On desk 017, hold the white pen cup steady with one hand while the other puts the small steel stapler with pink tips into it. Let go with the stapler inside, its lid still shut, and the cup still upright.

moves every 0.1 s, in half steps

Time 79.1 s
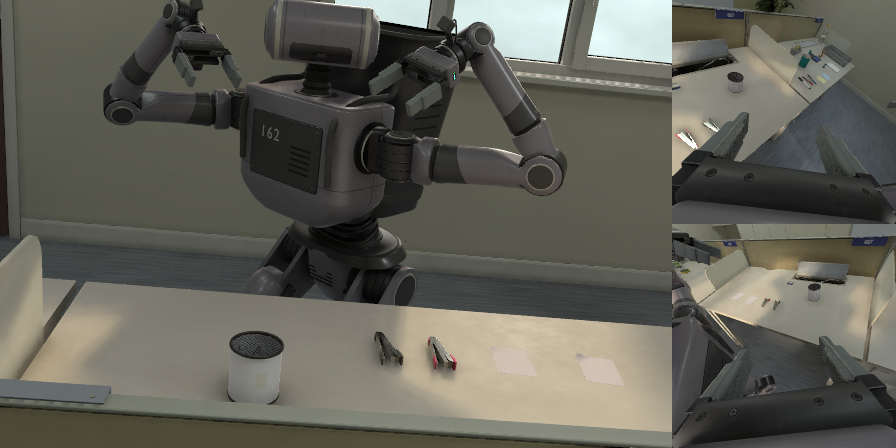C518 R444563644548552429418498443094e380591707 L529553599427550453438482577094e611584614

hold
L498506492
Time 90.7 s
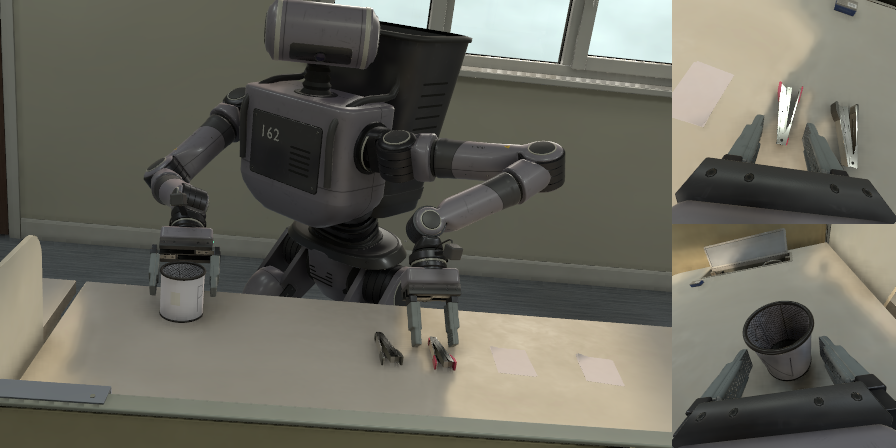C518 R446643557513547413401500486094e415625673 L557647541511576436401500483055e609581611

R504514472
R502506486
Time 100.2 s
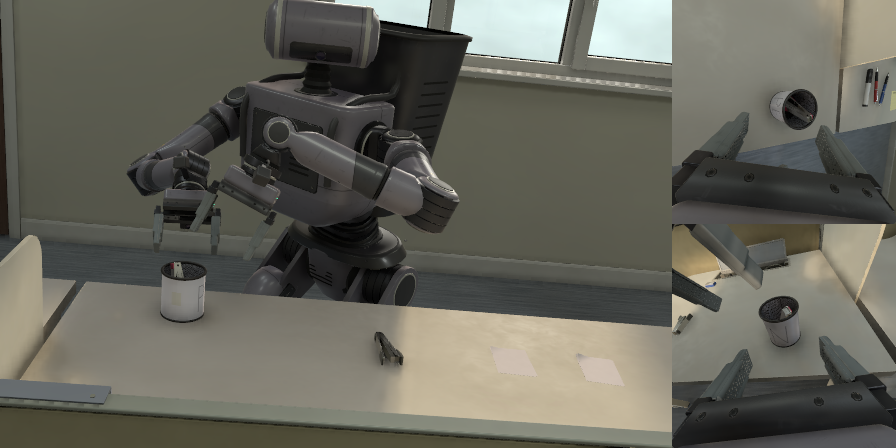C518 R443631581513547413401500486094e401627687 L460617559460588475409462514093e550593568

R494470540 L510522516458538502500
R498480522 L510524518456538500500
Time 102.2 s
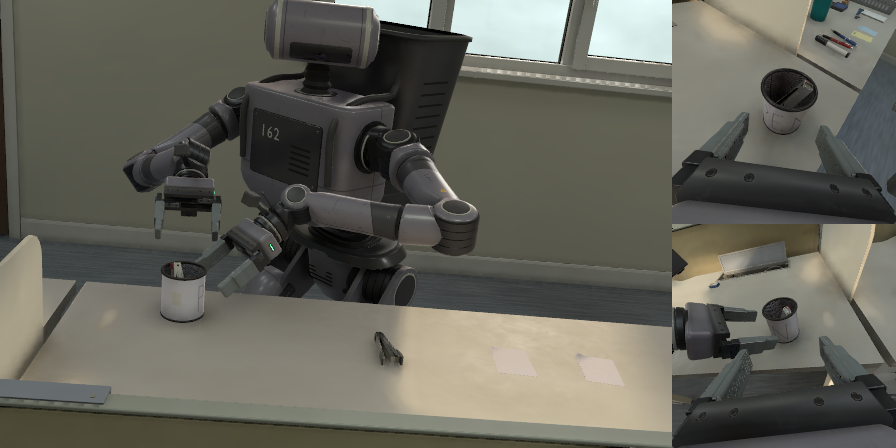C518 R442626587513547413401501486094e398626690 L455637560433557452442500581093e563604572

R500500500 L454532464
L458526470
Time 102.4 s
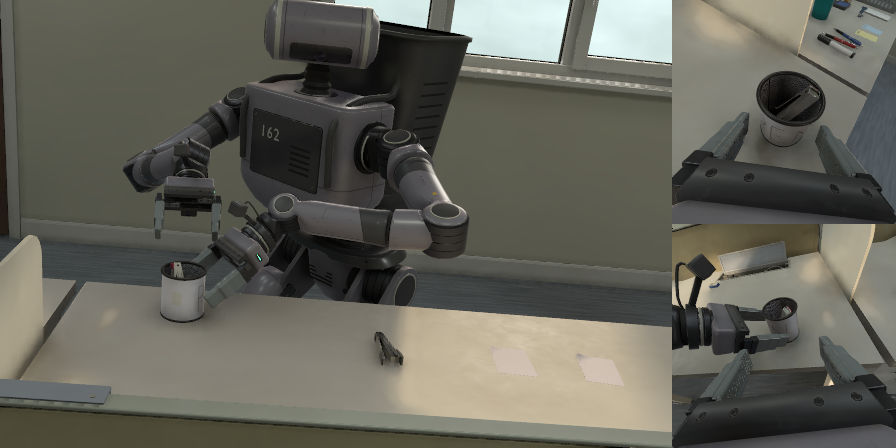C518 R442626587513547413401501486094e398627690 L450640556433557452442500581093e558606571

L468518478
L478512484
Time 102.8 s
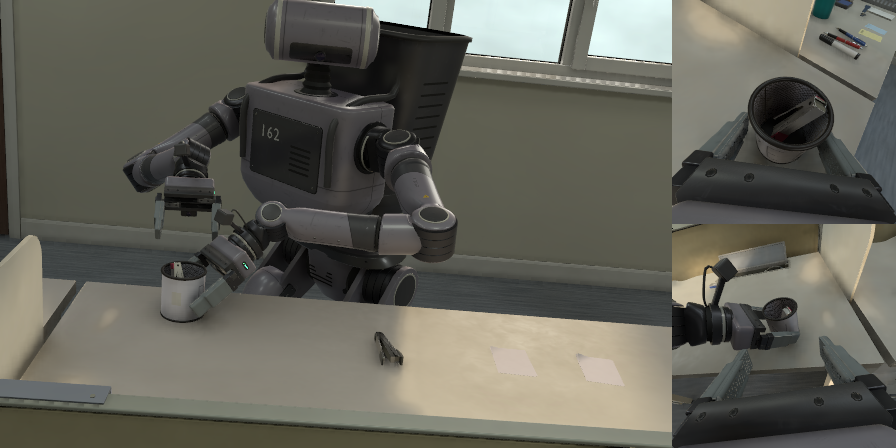C518 R442626587513547413401501486094e398627690 L445643553433557452442500581093e553608570

hold
hold
L500500500502500500472
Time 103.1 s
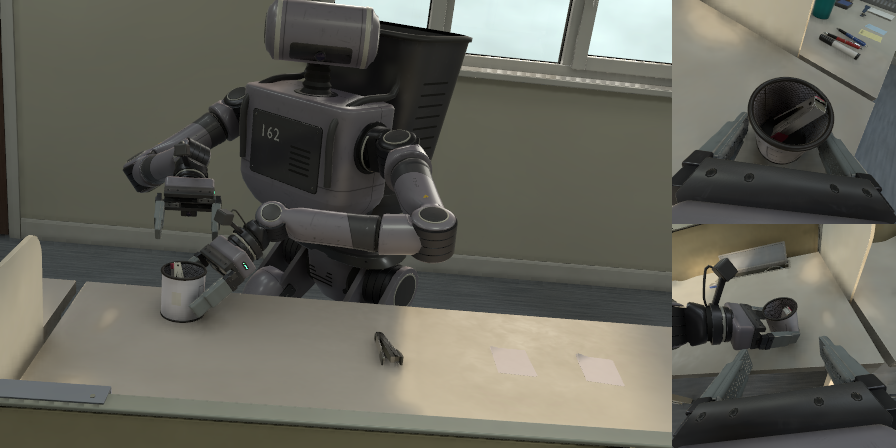C518 R442626587513547413401501486094e398627690 L446643553433557452442500581093e553608570

hold
L500498500500500500500
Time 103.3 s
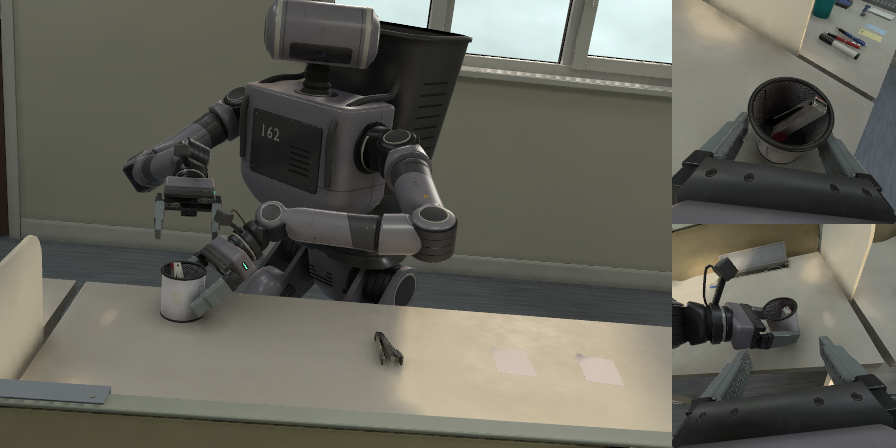C518 R442626587513547413401501486094e398627690 L445643553433558453442499582093e553608570

hold
hold
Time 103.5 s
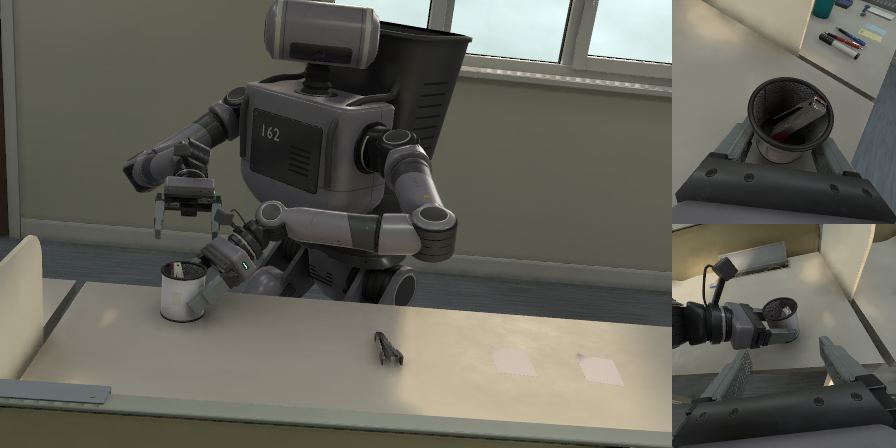C518 R442626587513547413401501486094e398627690 L446643553433558453442500582074e553608570

hold
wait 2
L506484492
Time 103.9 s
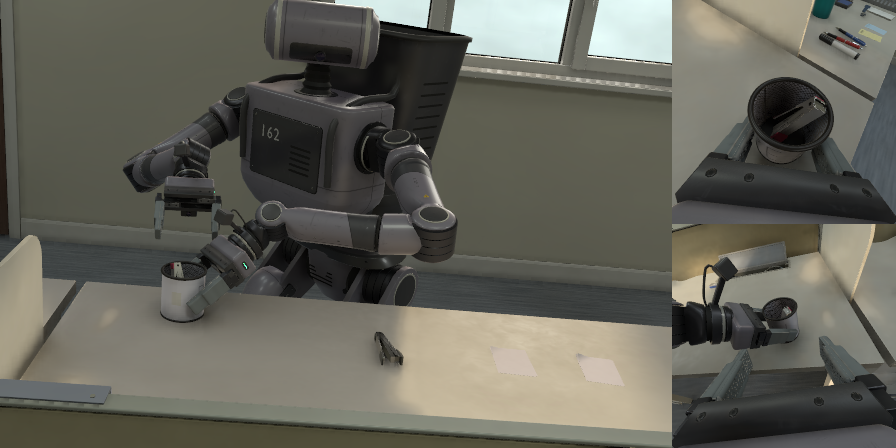C518 R442626587513547413401501486094e398627690 L446643553433558453442500582074e553607570

L512468484500498500500
L526454466500492500500
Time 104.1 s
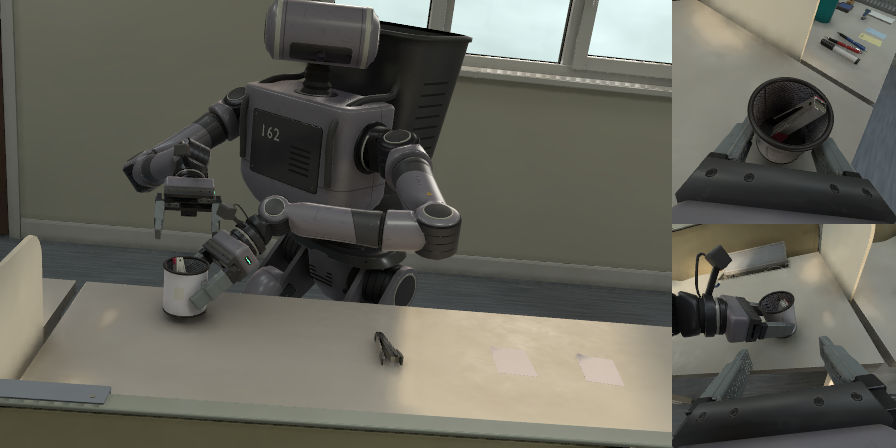C518 R442626587513547413401501486094e398627690 L447638551434558452441499581074e554606570

L540454448500488500500
L556464428500482500500e538472504
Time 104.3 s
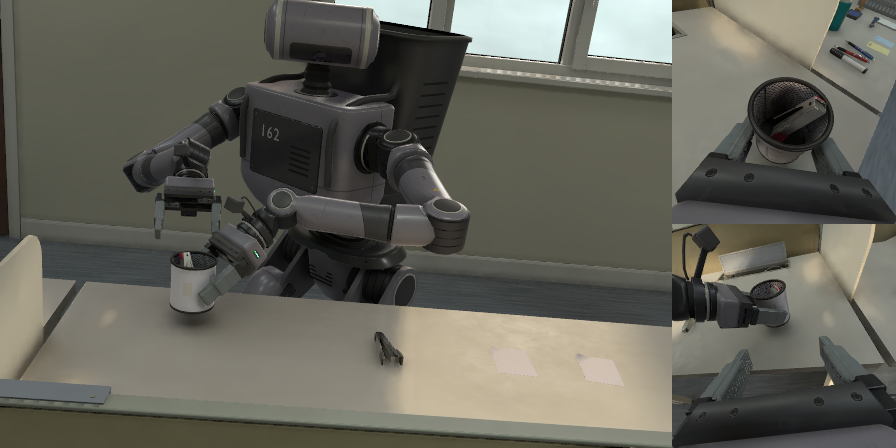C518 R442626587513547413401501486094e398627690 L451634547436558450438500579074e558603570

L566480416498474500500e538476506
L570494412500472500500
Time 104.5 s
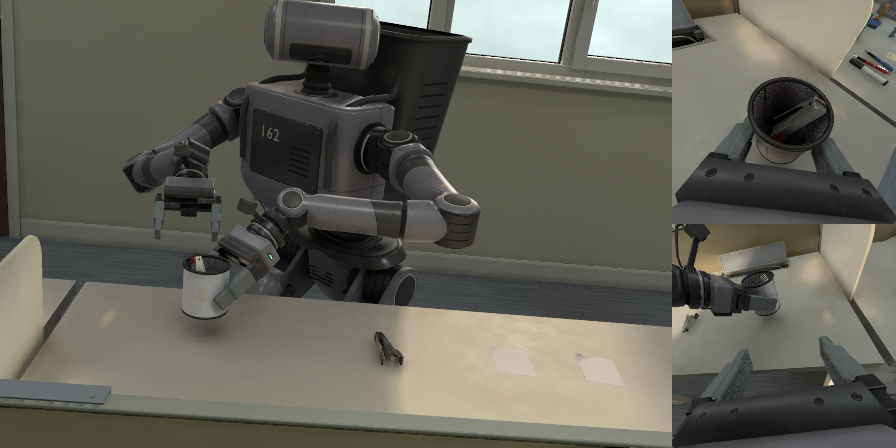C518 R442626587513547413401501486094e398627690 L459632535442557442429500571074e562601571

L572498410500470500500
L572500410500470500500
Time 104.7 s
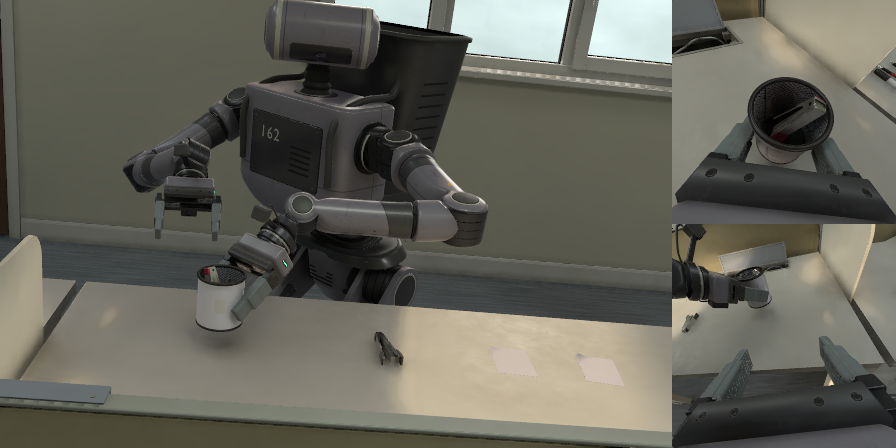C518 R442626587513547413401501486094e398627690 L465632528447558438424499565074e565600572

L570502412498472500500
L562512422498476500500
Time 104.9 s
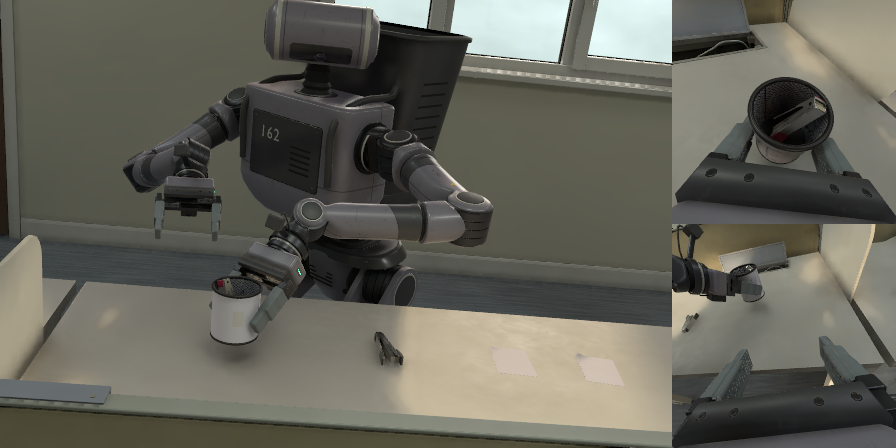C518 R442626587513547413401501486094e398627690 L474632516455557432416500555074e568600573

L554524434500480500500
L536534458500488500500
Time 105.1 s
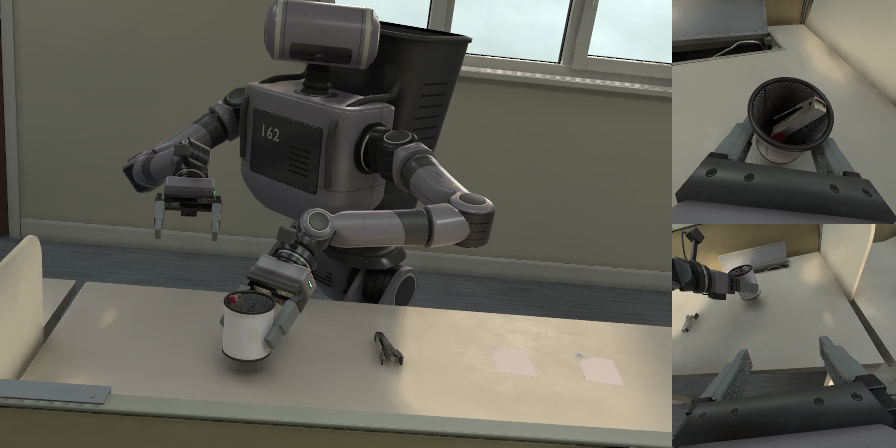C518 R442626587513547413401501486094e398627690 L480635510459558429413499549074e569600573

L520536478
L508534492
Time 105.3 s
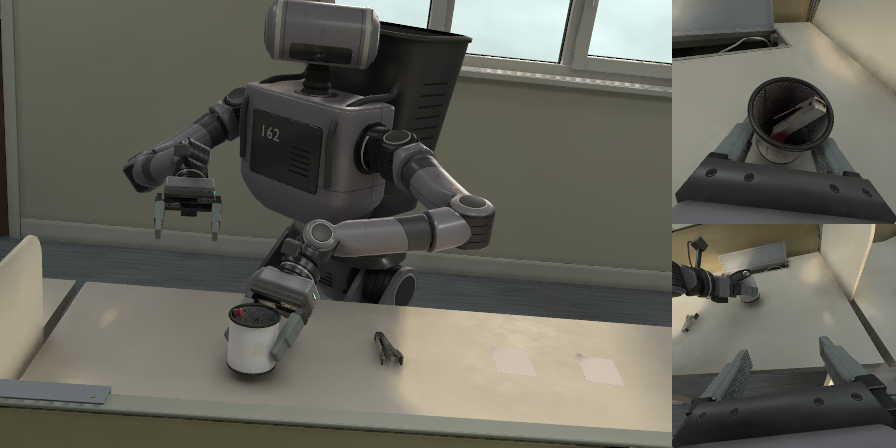C518 R442626587513547413401501486094e398627690 L481639508460557428412500548074e569601574

L502526498
L500516502
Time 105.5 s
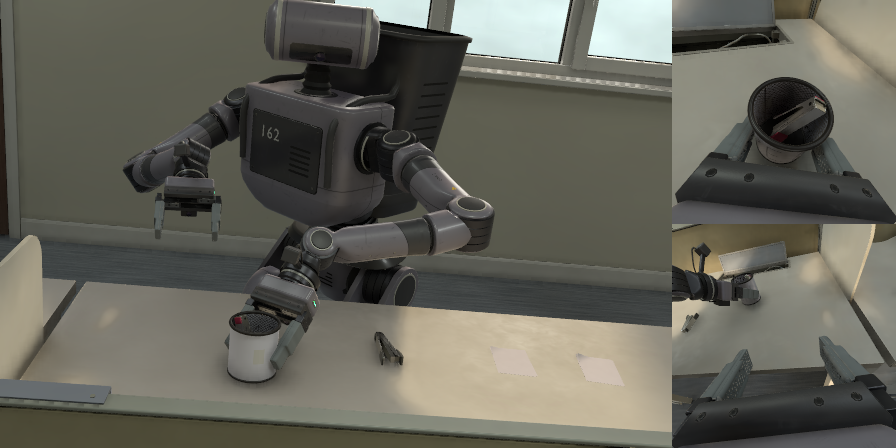C518 R442626587513547413401501486094e398627690 L481642508460557428412500548074e569602574

hold
hold
hold
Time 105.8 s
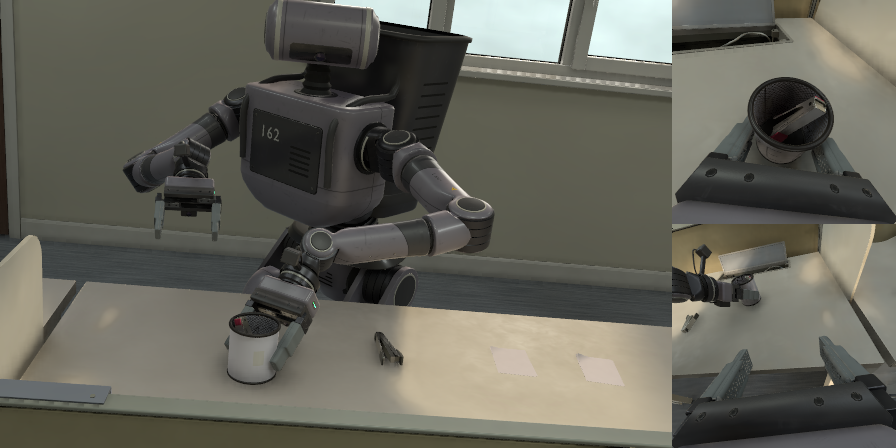C518 R442626587513547413401501486094e398627690 L481642508460557428413500548074e569603574

L498502500
L498506500
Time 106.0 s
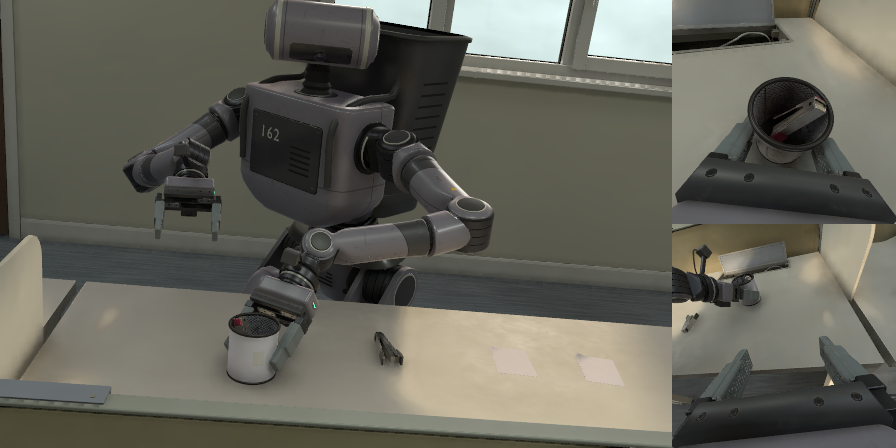C518 R442626587513547413401501486094e398627690 L481642508460557428413500548074e569603574

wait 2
L500504500500500498520
hold
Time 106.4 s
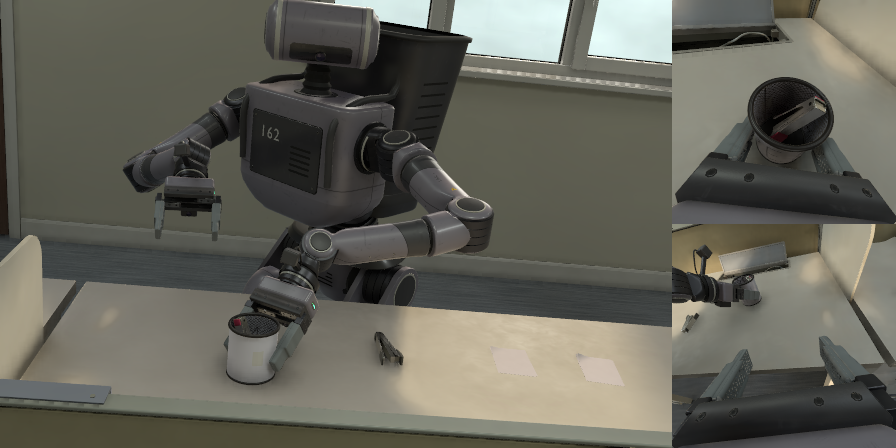C518 R442626587513547413401501486094e398627690 L481642508460557428413500549074e569603574

hold
hold
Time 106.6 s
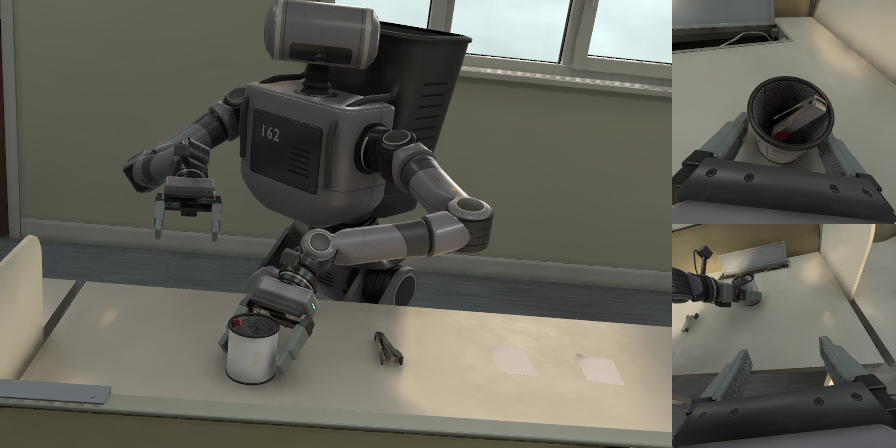C518 R442626587513547413401501486094e398627690 L481643508460557428413500549094e569603574

hold
hold
L504498506
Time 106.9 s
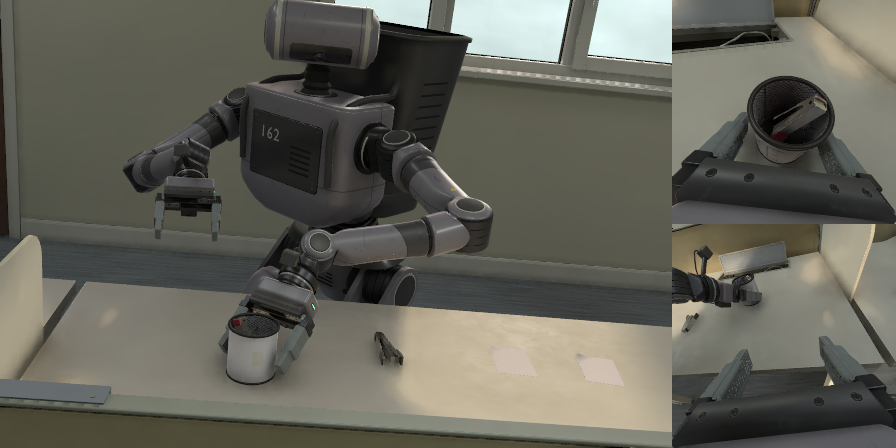C518 R442626587513547413401501486094e398627690 L481643508460557428413500549094e569603574

L512494520
L520486536e530482510
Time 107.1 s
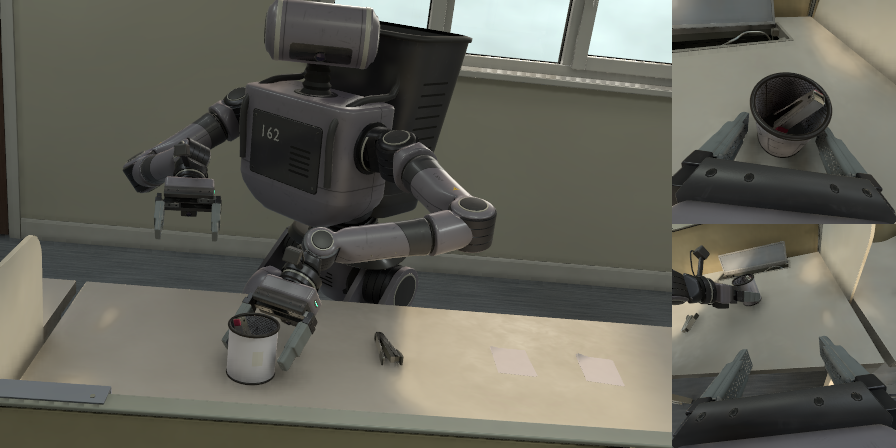C518 R442626587513547413401501486094e398627690 L483642511460557428413500549094e570602574

L530478552
L534468562
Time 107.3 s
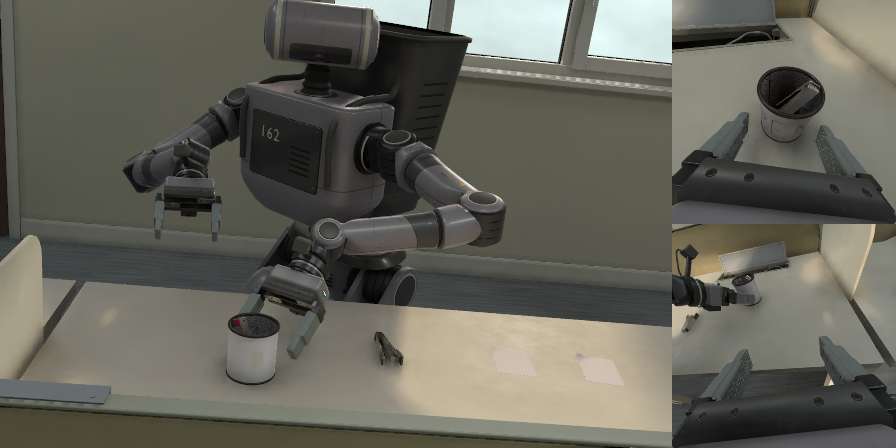C518 R442626587513547413401501486094e398627690 L486639517460557428413500549094e575600576

L538458568502498500500
L536448566
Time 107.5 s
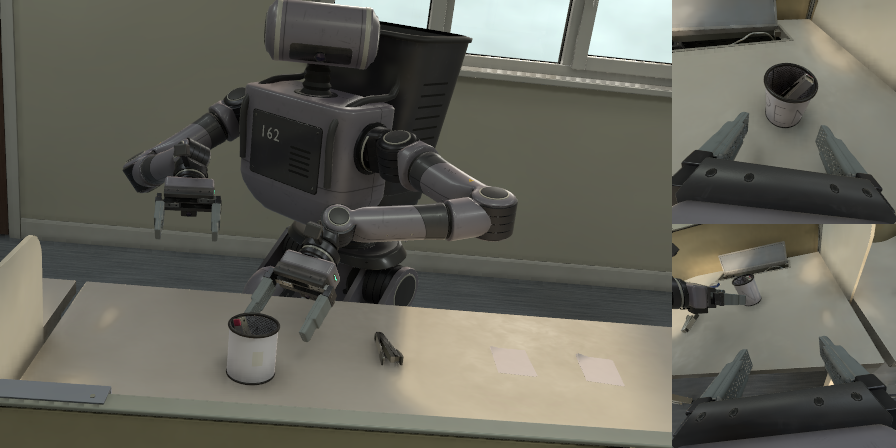C518 R442626587513547413401501486094e398627690 L490634524461558428412500548094e580598578

L532446558
L524454544
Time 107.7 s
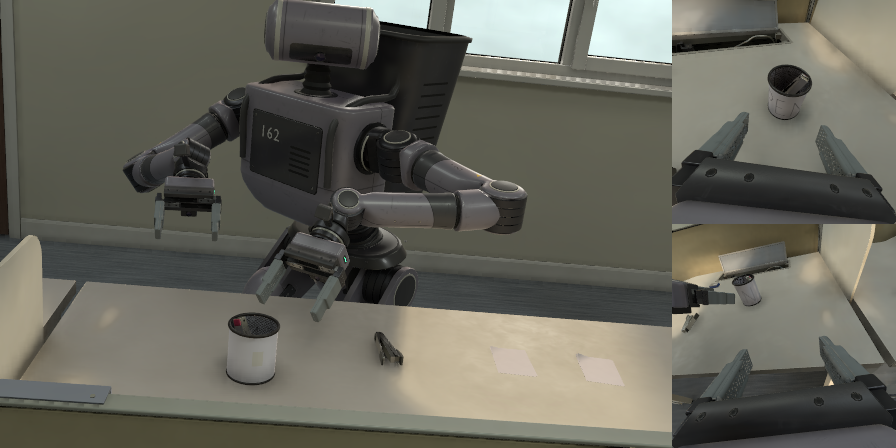C518 R442626587513547413401501486094e398627690 L493629530461558428412500548094e585595581

L516468528
L510480516
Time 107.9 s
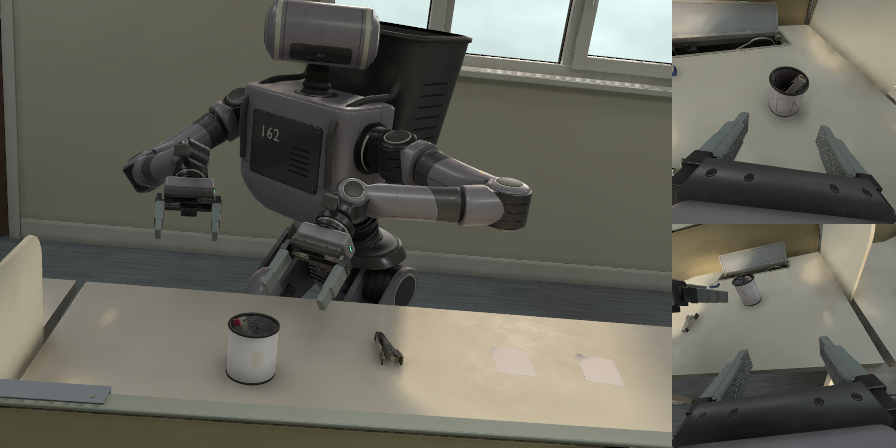C518 R442626587513547413401501486094e398627690 L495626533461558428412500548094e587594582

hold
hold
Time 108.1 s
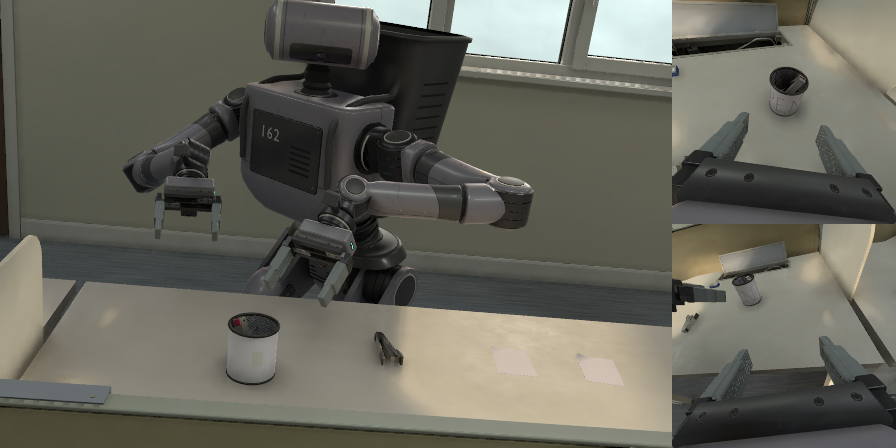C518 R442626587513547413401501486094e398627690 L495625533461558428412500548094e587593583

hold
hold
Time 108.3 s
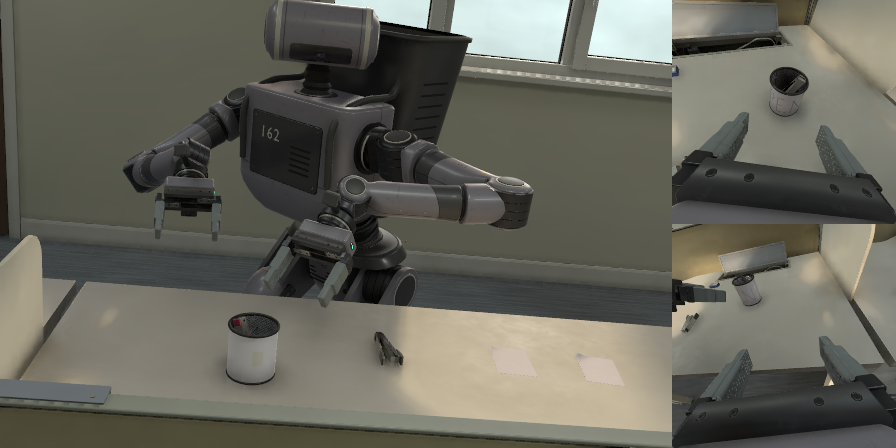C518 R442626587513547413401501486094e398627690 L495625533461558428412500548094e587593583

hold
hold
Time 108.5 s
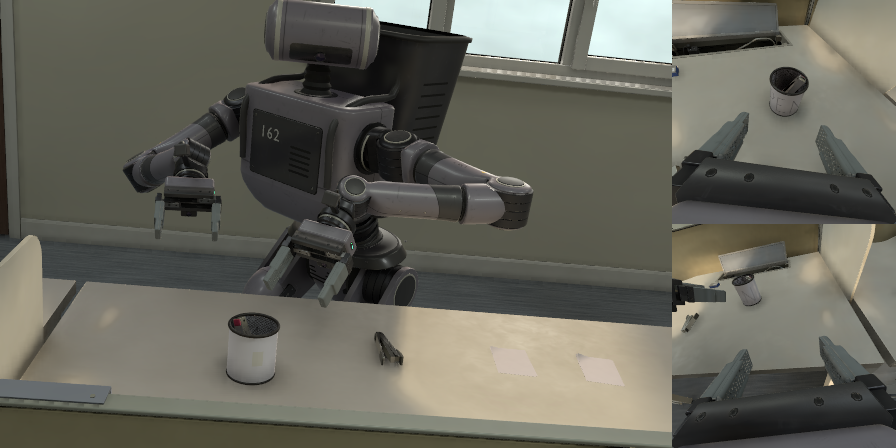C518 R442626587513547413401501486094e398627690 L495625533461558428412500548094e587593583

hold
hold
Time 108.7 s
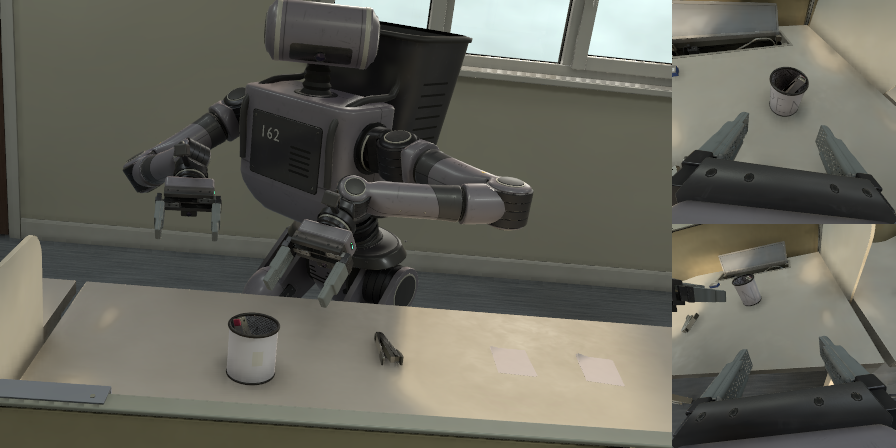C518 R442626587513547413401501486094e398627690 L495625533461558428412500548094e587593583

done
